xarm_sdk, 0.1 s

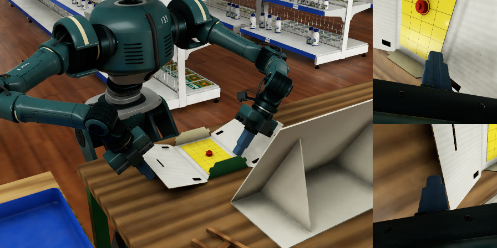R 455 -243 37, 9 49 -87, 17 85 50, 0. L 510 15 31, -12 -56 -82, 16 80 -57, 0. Base. Camera 1284 -762 665, -71 55 -45, 62 78 -2
right.set_servo_cartesian([455.1, -243.3, 37.2, 150.0, -0.2, 168.9])
right.set_gripper_position(0)
left.set_servo_cartesian([510.3, 14.7, 31.2, -144.9, -0.4, 168.4])
left.set_gripper_position(0)
base.move(0.0, 0.0, 0.0)

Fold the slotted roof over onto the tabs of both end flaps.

right.set_servo_cartesian([455.1, -243.2, 37.4, 150.0, -0.2, 168.9])
left.set_servo_cartesian([511.4, 15.6, 24.2, -144.9, -0.4, 168.4])
base.move(0.0, -0.1, 0.0)
